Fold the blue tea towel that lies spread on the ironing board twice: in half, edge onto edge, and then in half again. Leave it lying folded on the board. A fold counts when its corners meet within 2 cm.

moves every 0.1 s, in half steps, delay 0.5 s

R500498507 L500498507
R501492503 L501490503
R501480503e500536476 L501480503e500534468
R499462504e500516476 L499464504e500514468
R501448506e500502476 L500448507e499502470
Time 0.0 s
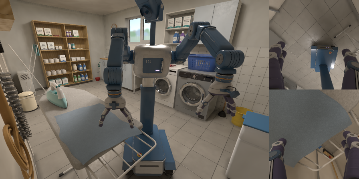C520 R478583377500600500600500499126t500425646i512574647m488574647e478481451 L590566376500600500400500501126t500575645i512426647m488426647e591473455

R500442507e500502478 L499442509e500502471
R500442507e500502478 L500442507e500504471
R501448506e499506477 L499448504e500506468
R499454504e500508476 L499452504e500506468
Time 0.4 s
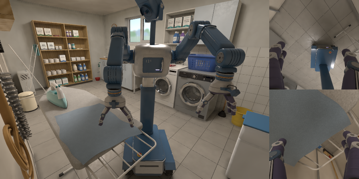C520 R478579376500600500600500499126t500425646i512574647m488574647e478478451 L590562375500600500400500501126t500575645i512426647m488426647e591470455

R499462504e499514473 L501462506e499512466
R498474506e499524473 L501476506e499522466
R500490507
hold
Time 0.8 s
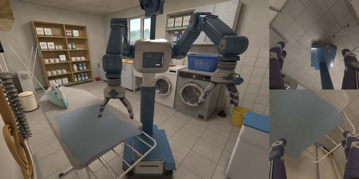C520 R478567376500600500600500499126t500425646i512574647m488574647e478467452 L590550375500600500400500501126t500575645i512426647m488426647e591460456

hold
hold
hold
R496502519500516500500
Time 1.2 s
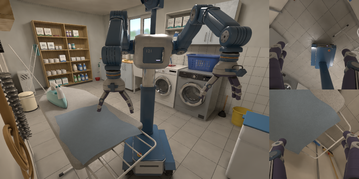C520 R477562376500600500600500499126t500425646i512574647m488574647e478461451 L590545375500600500400500501126t500575645i512426647m488426647e591453455

R490510532502532501500
R485516540503540502500
R485516540502540504500
R485516540502540504500
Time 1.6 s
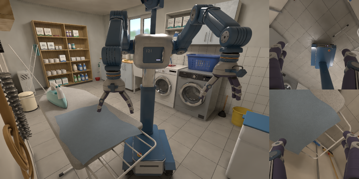C520 R477563376500600500600500499126t500425646i512574647m488574647e478461451 L590546375500600500400500501126t500575645i512426647m488426647e591453455

R486516539502540501500
R486514539502538501500
R486514539503538502500
R486514539503538502500
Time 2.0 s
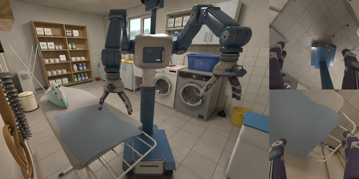C520 R475566382499600502597502475126t500425646i512574647m488574647e477459453 L590546375500600500400500501126t500575645i512426647m488426647e591453455

R486516539503538502500
R486516539503538502500
R487514537503538502500
R487514537502538504500
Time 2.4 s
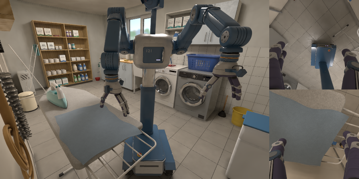C520 R472569390499600504586503449126t500425646i512574647m488574647e474456454 L590546375500600500400500501126t500575645i512426647m488426647e591453455

R486516539502540504500
R485516540503540502500
R484514538503540502500
R484516538503540502500
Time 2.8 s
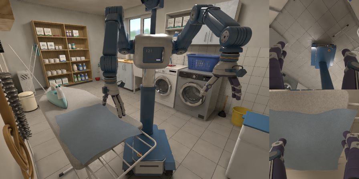C520 R470573397499600507569506427126t500425646i512574647m488574647e471455455 L590546375500600500400500501126t500575645i512426647m488426647e591453455

R484516538503538502500
R485516540503538502500
R483514539502538504500
R483516539502540504500
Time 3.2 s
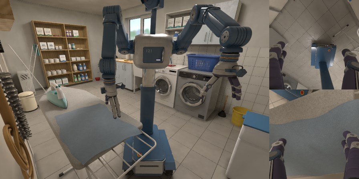C520 R467577404499600509545508411126t500425646i512574647m488574647e468455456 L590546375500600500400500501126t500575645i512426647m488426647e591453455

R483516539502540504500
R483516539503540502500
R483514539503540502500
R482514541503538502500
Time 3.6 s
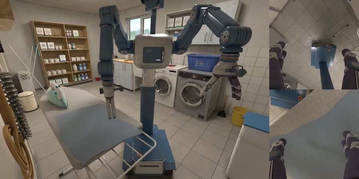C520 R464580411501599511519511402126t500425646i512574647m488574647e463455457 L590546375500600500400500501126t500575645i512426647m488426647e591453455

R483514539502536504500
R486508527502524504500
R493502514
hold
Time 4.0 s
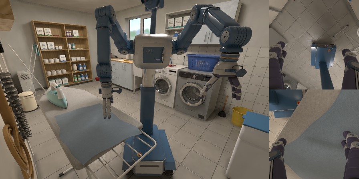C520 R461584418503599513491513401126t500425646i512574647m488574647e457456458 L590546375500600500400500501126t500575645i512426647m488426647e591453455

hold
hold
hold
R494496508
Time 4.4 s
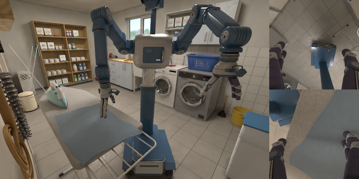C520 R459586423504599513474514404126t500425646i512574647m488574647e453456459 L590545375500600500400500501126t500575645i512426647m488426647e591453455

hold
R494496508
hold
hold
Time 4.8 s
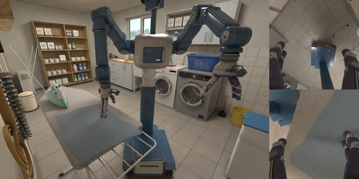C520 R459586423504599514474514404126t500425646i512574647m488574647e453456459 L590546375500600500400500501126t500575645i512426647m488426647e591453455

Rt500502499i500499499m500499499
Ri500493501m500494501
Rt500503499i500482505m500482505
Rt500505500i500482504m500482504
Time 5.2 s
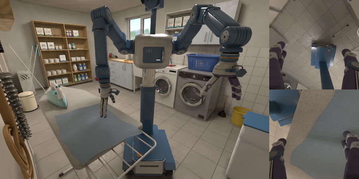C520 R459586423504599514474514404126t500425646i512574647m488574647e452456459 L590546375500600500400500501126t500575645i512426647m488426647e591453455

Ri500482504m500482504
Ri500482502m500482502
Ri500482501m500482501
Ri500482500m500482500
Ri500482499m500482499
Ri500482498m500482498
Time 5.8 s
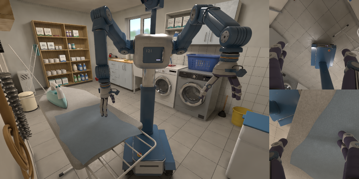C520 R459586423504599514474514404111t500430645i512557650m488558650e452456459 L590546375500600500400500501126t500575645i512426647m488426647e591453455

Rt500499500i500482497m500482497
Rt500497500i500483496m500483496
R495502504t500497500i500487496m500487496
R494520498t500497500
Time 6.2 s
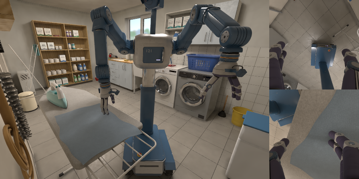C520 R459586423504599514474514404088t500432645i512537652m488537652e452456459 L590546375500600500400500501126t500575645i512426647m488426647e591453455

R493538493i500497499
R493538493m500499500
R493528493
R496514499
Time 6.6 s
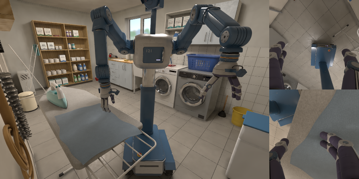C520 R459586423504599514474514404070t500430645i512516648m488517648e452456459 L590546375500600500400500501126t500575645i512426647m488426647e591453455

R497504505
hold
L499498504
hold
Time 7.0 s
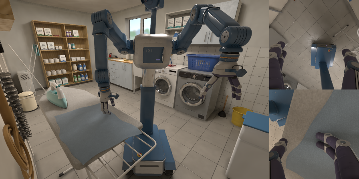C520 R458593421504599514474514405067t500428645i512512647m488512646e454462455 L590546375500600500400500501126t500575645i512426647m488426647e591453455

hold
R507502522
R518502537
R523504547
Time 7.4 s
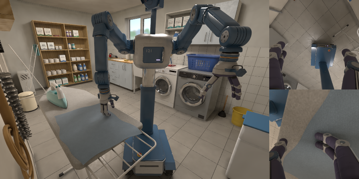C520 R458594420504599513474514404065t500428645i512509646m488509646e454463455 L590545376500600500400500501126t500575645i512426647m488426647e591453455

R524504550
R523504552
R523506552
R523506552
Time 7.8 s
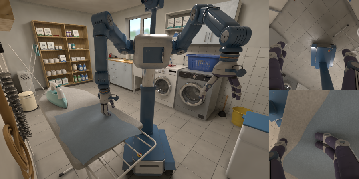C520 R459594422504599513474513404066t500428645i512510646m488510646e455461455 L590545375500600500400500501126t500575645i512426647m488426647e591453455

R523506552
R523506552
R521506551
R510506538
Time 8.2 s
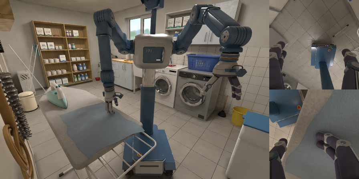C520 R465593429503599512474513404067t500428645i512512646m488512646e458458456 L590545375500600500400500501126t500575645i512426647m488426647e591453455

hold
hold
R494506513
hold
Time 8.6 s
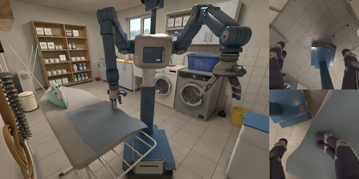C520 R470593437503599512474513404068t500428645i512512646m488512646e464456456 L590545375500600500400500501126t500575645i512426647m488426647e591453455

hold
hold
R503506521
R508506527
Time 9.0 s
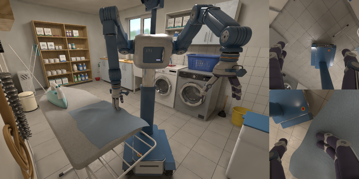C520 R472593439503599512474513404068t500428645i512512646m488512646e464456456 L590545375500600500400500501126t500575645i512426647m488426647e591453455

R505506525
hold
hold
hold
hold
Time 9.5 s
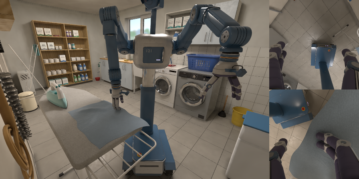C520 R473593440503599513474513404068t500428645i512512646m488512646e466456456 L590545375500600500400500501126t500575645i512426647m488426647e591453455

R493500514502502501500
R485480521500510507500
R478460529497518515500
R471462531494526523500
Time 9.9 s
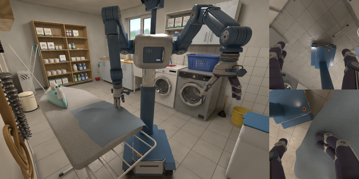C520 R474594441503599513474513404067t500428645i512512646m488512646e467456455 L590545375500600500400500501126t500575645i512426647m488426647e591453455

R469478535495530528500
R469492535495532528500
R469498535494532527500
R469500535493532529500
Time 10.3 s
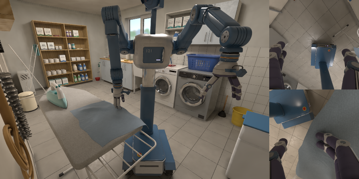C520 R473591443501599513470512405067t500428645i512512647m488512647e468452458 L590546375500600500400500501126t500575645i512426647m488426647e591453455

R469500535492530529500
R471498536494530527500
R471498536492532526500
R472500534492532526500
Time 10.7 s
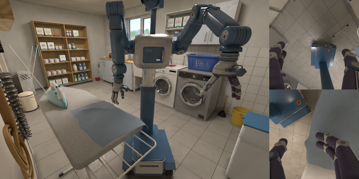C520 R468586448485598511450502414067t500428645i512512647m488512647e476448460 L590545375500600500400500501126t500575645i512426647m488426647e591453455

R469502535492532526500
R469504535492532526500
R471508536495532525500
R470510537496532524500
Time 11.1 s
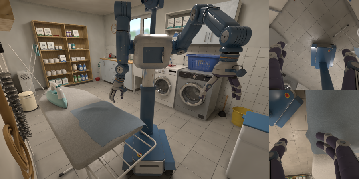C520 R463585454469594512433487427067t500428645i512512647m488512647e486449459 L590545375500600500400500501126t500575645i512426647m488426647e591453455

R469512539495534521500
R468510536495534521500
R466510535495534521500
R468510536495534521500
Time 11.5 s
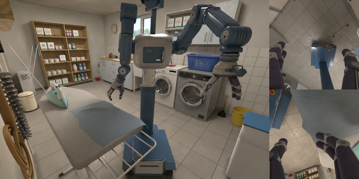C520 R457585460456588516422471444067t500428645i512512647m488512647e492453457 L590545375500600500400500501126t500575645i512426647m488426647e591453455

R471510536495532521500
R481506524497520515500
hold
R497500505
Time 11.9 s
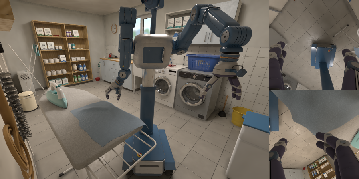C520 R451587467448581526417457465067t500428645i512512647m488512647e486459453 L590545375500600500400500501126t500575645i512426647m488426647e591453455

hold
hold
hold
hold
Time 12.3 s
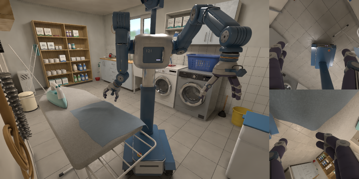C520 R447588472444576534417447482067t500428645i512512647m488512647e481463450 L590545375500600500400500501126t500575645i512426647m488426647e591453455

hold
R499502504
hold
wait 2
R495514504
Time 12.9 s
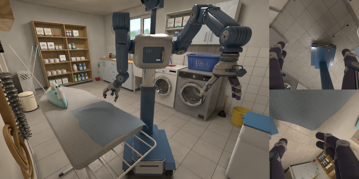C520 R446588472444576534417447482067t500428645i512512647m488512647e481463450 L590545375500600500400500501126t500575645i512426647m488426647e591453455

R496528502
R496534502
R496530502
R498518503
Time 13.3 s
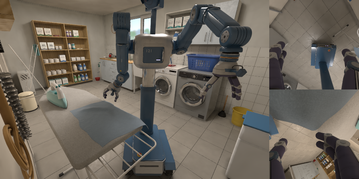C520 R447589472444575534417447482067t500428645i512512647m488512647e482463450 L590545375500600500400500501126t500575645i512426647m488426647e591453455

hold
Ri500498500
Ri500496500
Ri500494499
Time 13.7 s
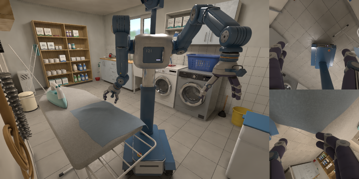C520 R446594471444575534417447482067t500428645i512512647m488512647e481469448 L590545375500600500400500501126t500575645i512426647m488426647e591453455

Ri500493499
Ri500492498
Ri500491498
Ri500490497
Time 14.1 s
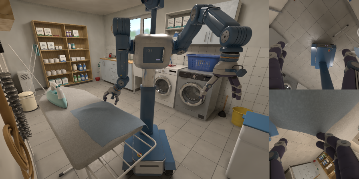C520 R447595471444575534418446482068t500428645i512513647m488512647e481470447 L590545375500600500400500501126t500575645i512426647m488426647e591453455

Ri500489496
hold
Ri500489495
R493506503
R487506498i500489495
R482508495
R478508490i500492497
R481508489i500497500
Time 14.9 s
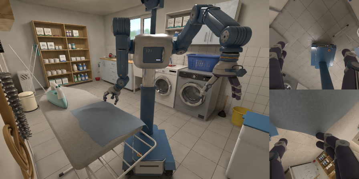C520 R446595471443575534418446482067t500428645i512512647m488512647e481470447 L590545375500600500400500501126t500575645i512426647m488426647e591453455

Ri500501503
Ri500504504
Ri500507505
Ri500511505
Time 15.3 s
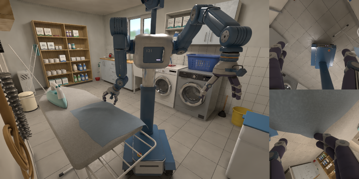C520 R444595470443575534418446482064t500428645i512506643m488512647e476470448 L590545376500600500400500501126t500575645i512426647m488426647e591453455

Ri500514505
Ri500516505
Ri500514505
Ri500509504
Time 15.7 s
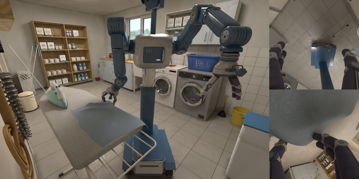C520 R444594469443575534418446482064t500428645i512505643m488512647e474469448 L591545376500600500400500501126t500575645i512426647m488426647e591453455

Ri500502503
Rt500510501i500495500
Rt500520504i500492498
Rt500525505
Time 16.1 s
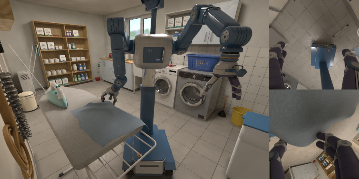C520 R443595469444575534417447482070t500428645i512517647m488512647e474470448 L590545375500600500400500501126t500575645i512426647m488426647e591453455

Rt500524502
Rt500518500i500491497
Rt500513498i500487495
Rt500511497
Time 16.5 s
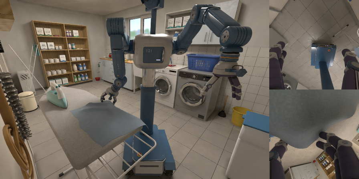C520 R443595469444575534418446482063t500436647i512519649m488512647e474470448 L590545375500600500400500501126t500575645i512426647m488426647e591453455

Rt500510497
hold
Ri500489497
hold
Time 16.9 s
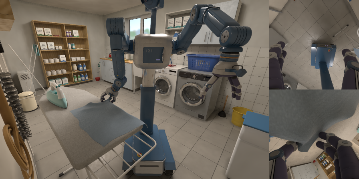C520 R443595469443575534418446482038t500460649i512518648m488512647e474470448 L590545375500600500400500501126t500575645i512426647m488426647e591453455

hold
hold
R503498509
R509492516
R513494521
